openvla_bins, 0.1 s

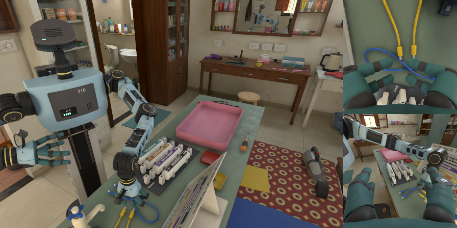R -395 123 725, 82 -9 57, 55 40 -73, 112, tips 19 -66 131, 19 66 131, -19 66 131, -19 -66 131. L -158 361 799, 1 87 49, -95 -15 28, 22, tips 19 19 108, 19 -19 108, -19 -19 108, -19 19 108. Base. Camera 764, -1 -87 -49

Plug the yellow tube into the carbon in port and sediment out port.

128 128 128 128 128 128 255 128 128 128 128 128 128 128 128 128 128 128 128 126 141 126 126 124 127 55 128 128 128 128 128 128 128 128 128 128 128 128 128 128 128
